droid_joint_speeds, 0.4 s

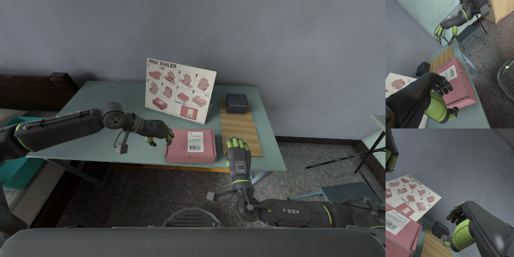R joints 20 49 -86 131 -69 -85 96, 373 -144 943, 81 -1 -58, 58 1 81, 38, tips 15 21 124, 21 73 126, 4 74 125, -12 74 122, -27 75 110. L joints 71 58 -87 118 84 -47 -24, 398 134 936, 9 2 -100, -19 98 0, 40, tips 15 -20 124, 21 -74 125, 4 -74 125, -13 -75 122, -27 -76 109. Torso joints 473. Base. Head 0 53. Camera 97 0 1434, 61 0 -80, 0 -100 0

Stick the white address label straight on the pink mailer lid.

done
